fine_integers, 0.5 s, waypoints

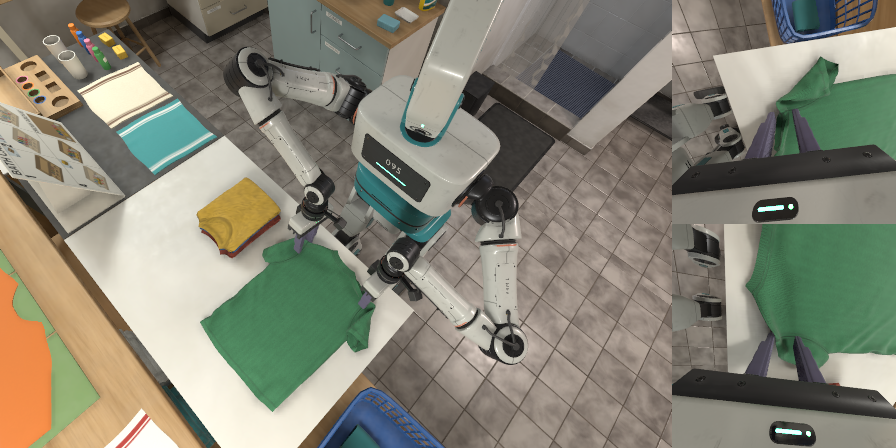R 371 -94 29, 24 0 -97, 97 0 24, 36. L 356 160 30, 25 0 -97, 97 -4 25, 32. Base. Camera 624 208 980, -35 -27 -90, -70 71 7
37144,-9384,2912,20902,20944,2524,3608,35550,16047,2957,21250,20508,2670,3187,0,0,0

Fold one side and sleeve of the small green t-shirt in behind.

35381,-10227,8382,21266,21333,1844,3608,34356,16644,8407,22666,19891,1912,3187,-1,1,-1
